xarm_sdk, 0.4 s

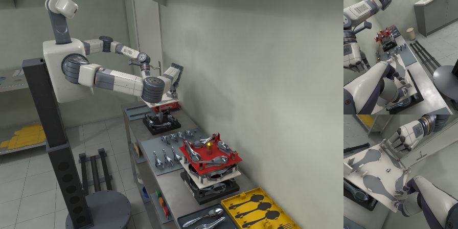R 608 -63 234, 21 1 -98, 3 100 1, 10, tips 15 29 124, 15 64 124, 7 45 63, -10 43 55, -22 42 50. L 465 86 236, -21 0 -98, 1 100 0, 11, tips 15 -27 124, 15 -62 125, 7 -45 63, -10 -43 56, -22 -42 51. Base. Camera -3 -1369 847, 36 81 -46, 90 -44 -5
right.set_servo_cartesian([607.7, -62.6, 233.9, 179.3, 12.2, 178.4])
right.set_gripper_position(92)
right.move_thumb(14.8, 29.0, 124.1)
right.move_index(15.2, 64.2, 124.5)
right.move_middle(6.9, 44.6, 62.8)
right.move_ring(-10.3, 42.8, 55.4)
right.move_little(-22.2, 41.6, 50.5)
left.set_servo_cartesian([465.1, 86.5, 235.8, -180.0, -11.9, 179.2])
left.set_gripper_position(101)
left.move_thumb(15.2, -27.1, 124.2)
left.move_index(15.3, -62.2, 125.2)
left.move_middle(6.9, -44.8, 62.6)
left.move_ring(-9.8, -43.0, 56.0)
left.move_little(-21.9, -42.0, 50.5)
base.move(0.0, 0.0, 0.0)

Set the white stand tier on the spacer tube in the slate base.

right.set_servo_cartesian([606.9, -62.6, 226.6, 179.3, 12.2, 178.4])
right.set_gripper_position(0)
right.move_thumb(17.4, 46.1, 119.0)
right.move_index(17.4, 49.7, 120.0)
right.move_middle(6.9, 44.1, 63.5)
right.move_ring(-10.7, 42.3, 55.8)
right.move_little(-21.9, 41.6, 50.4)
left.set_servo_cartesian([464.7, 85.9, 228.3, -179.9, -11.8, 179.2])
left.set_gripper_position(0)
left.move_thumb(16.6, -44.5, 119.1)
left.move_index(17.6, -47.1, 120.2)
left.move_middle(6.8, -44.8, 62.5)
left.move_ring(-10.0, -42.8, 55.9)
left.move_little(-21.2, -41.2, 51.2)
base.move(0.0, 0.1, 0.0)
